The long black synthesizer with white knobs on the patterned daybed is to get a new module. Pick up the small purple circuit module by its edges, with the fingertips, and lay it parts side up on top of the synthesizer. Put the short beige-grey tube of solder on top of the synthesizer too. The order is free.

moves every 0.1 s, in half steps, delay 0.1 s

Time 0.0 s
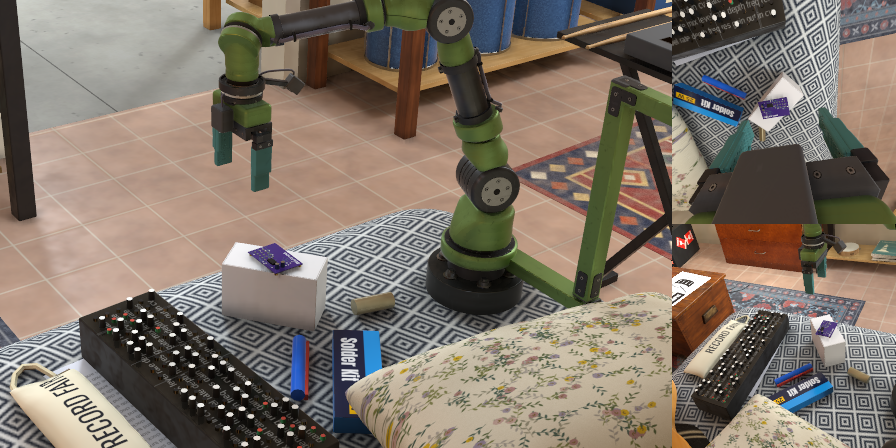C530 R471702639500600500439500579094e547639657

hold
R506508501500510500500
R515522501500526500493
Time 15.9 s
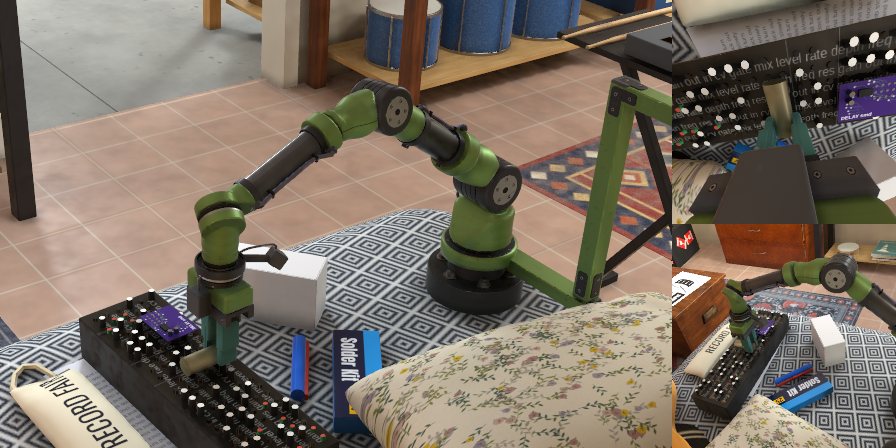C530 R469742574500600500435500576023e523665626

hold
hold
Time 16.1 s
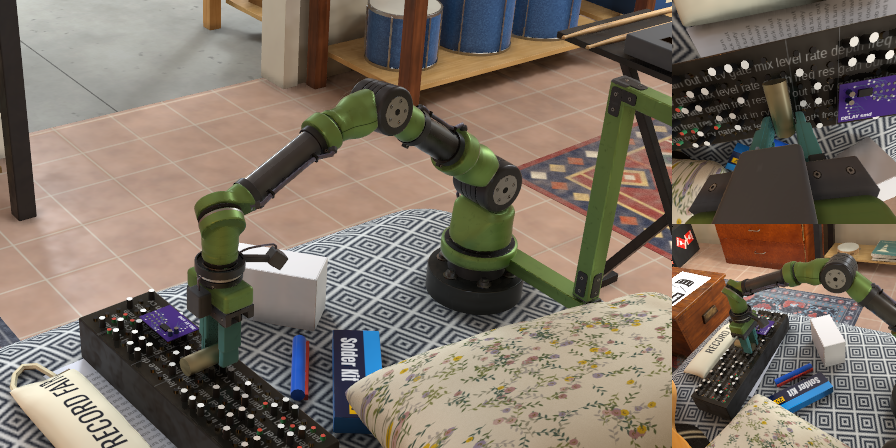C530 R469742574500600500435500576040e523665626

R500490500
R500474500
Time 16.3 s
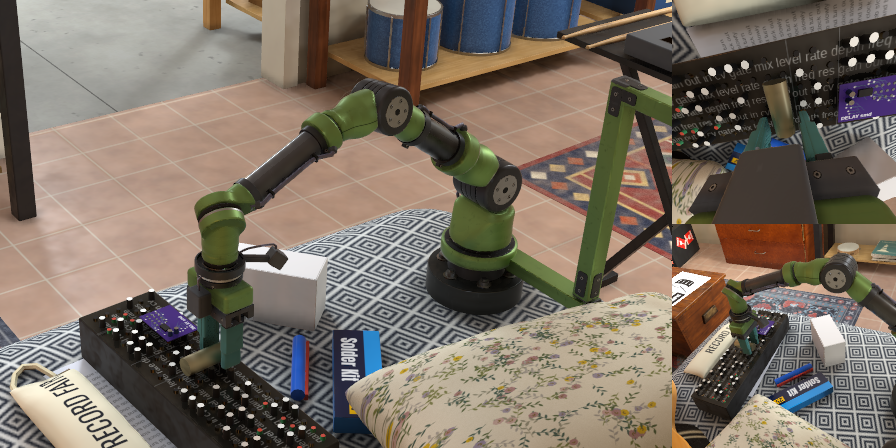C530 R469742574500600500435500576042e523665626

R502452501500500500535
R503434504
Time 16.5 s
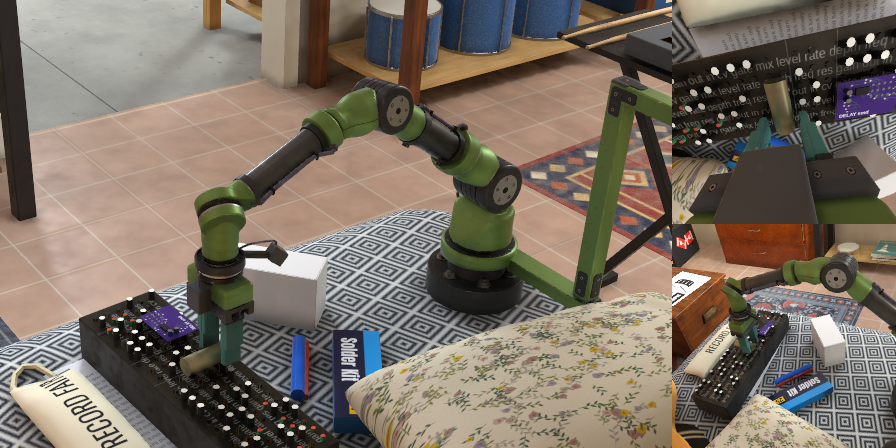C530 R469739574500600500435500576042e523664627

R507426508500500500540
R517430515500500500540
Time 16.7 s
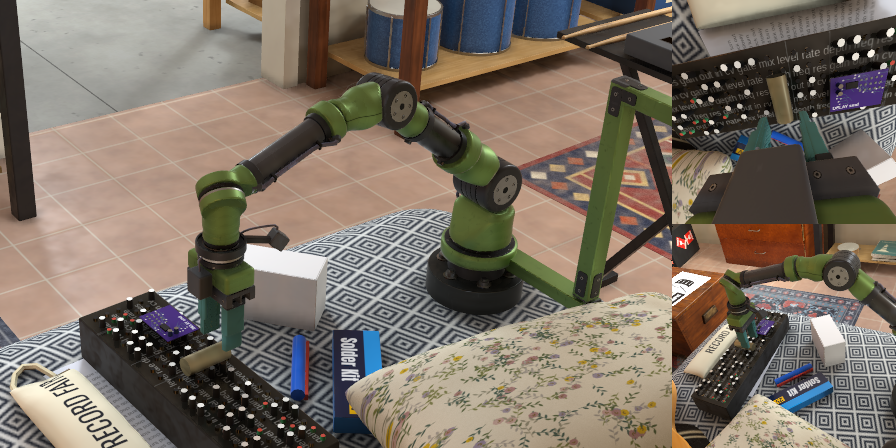C530 R469732574500600500435500576042e525662627

R521440517500500500540
R519458516501500498531
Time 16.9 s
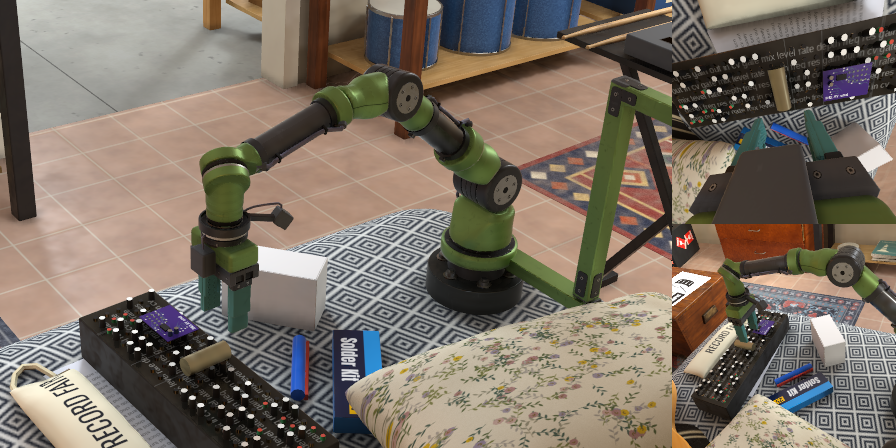C530 R471724576499600500435500576063e527659629

R512476512
hold
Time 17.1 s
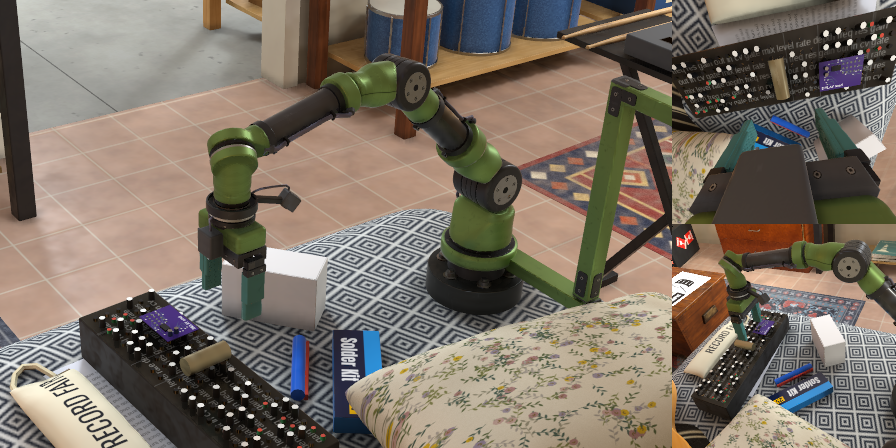C530 R473719577500600500435500576092e529656631

hold
hold
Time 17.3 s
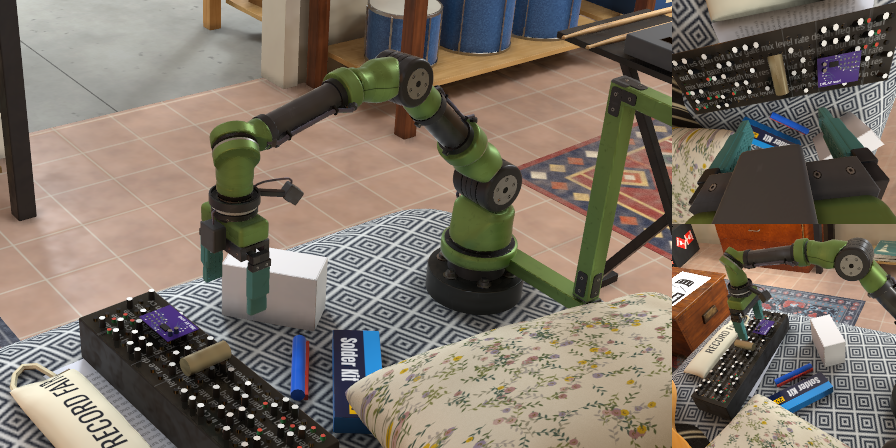C530 R473718578500600500435500576094e530655631

hold
hold
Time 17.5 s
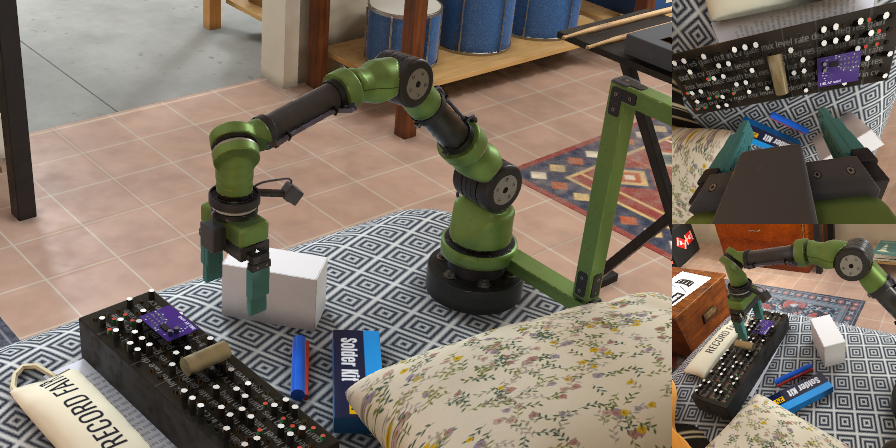C530 R473718578500600500435500576094e530655631

hold
hold
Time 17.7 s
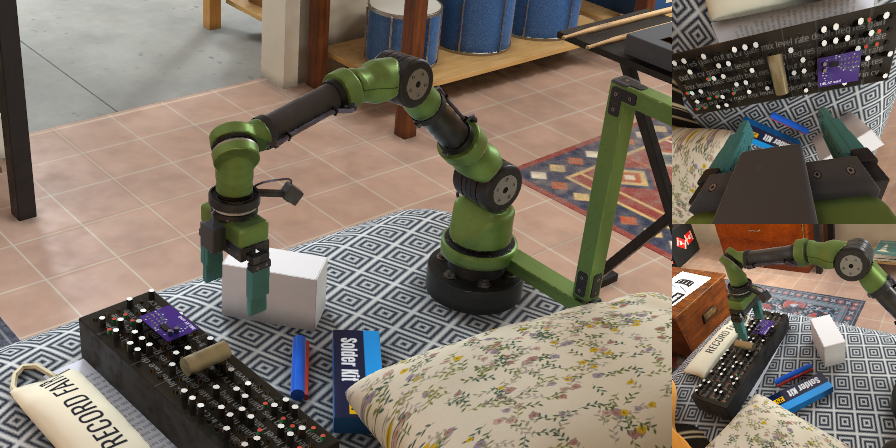C530 R473718578500600500435500576094e530655631

hold
hold
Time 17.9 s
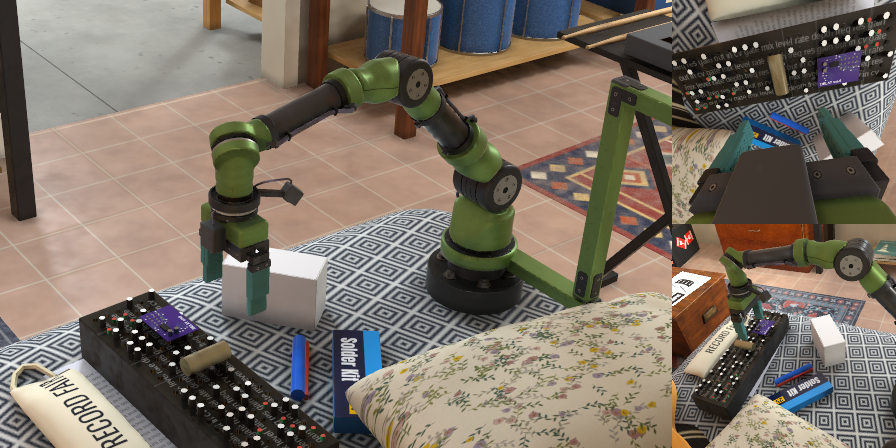C530 R473718578500600500435500576094e530655631

hold
hold
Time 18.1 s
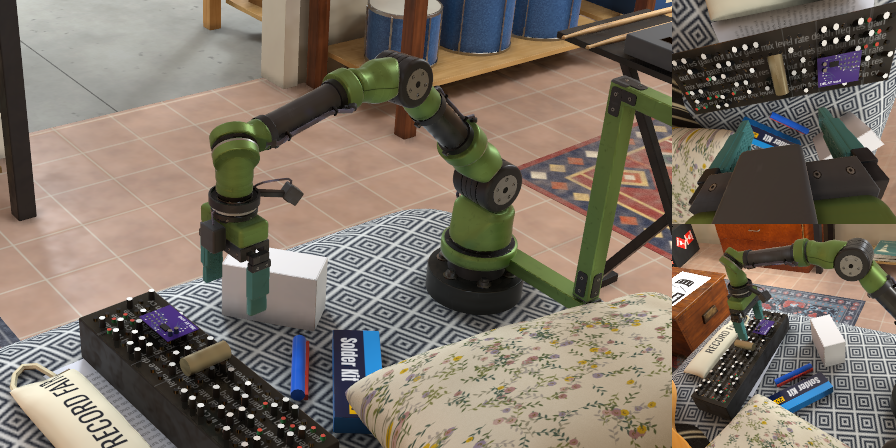C530 R473718578500600500435500576094e530655631

done
